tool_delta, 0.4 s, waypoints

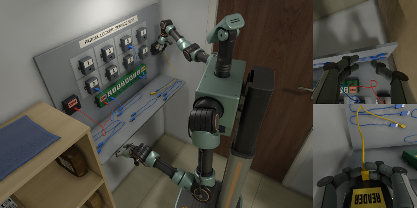R -3 775 1630, -21 97 12, -59 -2 -81, 7, tips 0 -14 129, 12 7 130, -12 14 130. L -242 971 807, -57 59 57, -77 -14 -63, 26, tips 0 22 145, 12 -22 147, -12 -21 146. Base. Camera 1849, -3 62 78, 100 5 0

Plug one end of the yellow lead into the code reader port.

R489501506500500500493t500520485i500484490m500482489 L500500501500500500500t500500500i500500500m500500500 B500500500
